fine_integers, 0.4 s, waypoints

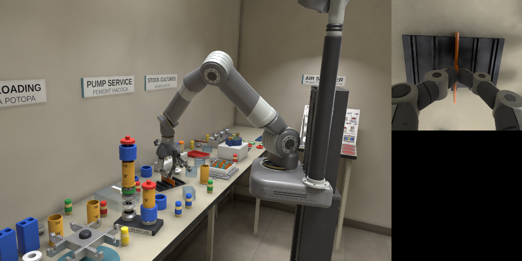R 566 -118 57, 3 -14 -99, -59 -80 9, 0, tips 0 -10 175, 30 110 169, 0 9 177, -30 112 167. Base. Camera 139 1222 595, 21 -95 -22, -97 -22 3
56594,-11824,5743,28698,-9342,1086,0,0,-1031,17514,3034,10994,16880,0,880,17708,-3034,11188,16708,0,0,0

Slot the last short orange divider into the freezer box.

56523,-11886,7943,28697,-9342,1087,0,0,467,16786,3034,10141,17321,0,-1426,16465,-3034,9885,17520,0,0,0
